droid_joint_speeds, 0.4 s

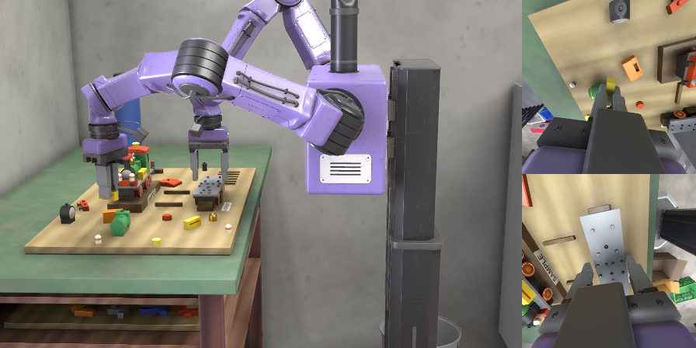R joints 157 4 31 124 -11 -47 146, 382 -91 82, 0 0 -100, -100 -4 0, 63. L joints 121 27 52 84 -34 -87 46, 565 155 106, 0 0 -100, -38 -92 0, 12. Torso joints 706. Base. Camera 53 1684 526, 11 -96 -24, -99 -11 -2

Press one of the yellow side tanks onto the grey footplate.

[0.17, 0.49, -0.27, 0.19, -0.29, -0.20, -0.54, 0.76, -0.02, -0.10, 0.24, 0.28, -0.10, -0.02, -0.20, 1.00, 0.000, 0.000, 0.000, 0.000]
